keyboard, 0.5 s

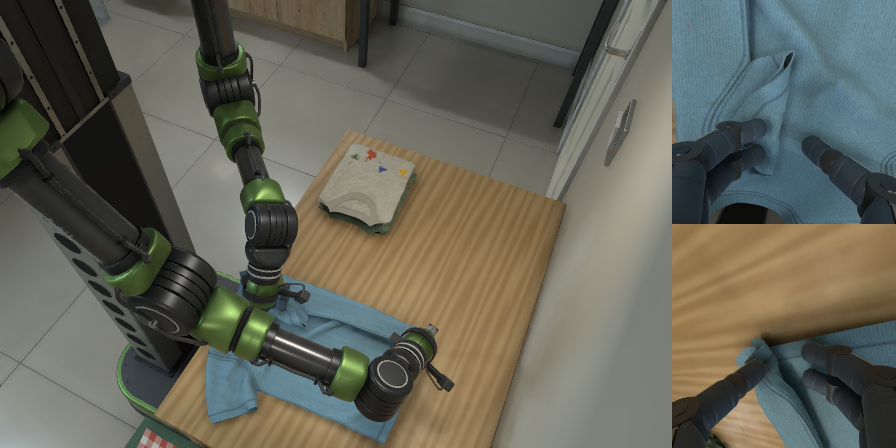R 147 990 420, 16 91 38, -62 39 -68, 28, tips 0 -23 145, 12 22 147, -12 22 147. L -131 983 499, 3 100 6, -33 6 -94, 28, tips 0 23 146, 12 -22 147, -12 -22 147. Base. Camera 1805, 0 81 59, 100 1 0

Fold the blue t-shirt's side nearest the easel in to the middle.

R> a10 f1 s20 k4 j2 L> a10 r4 s20 k2 j1
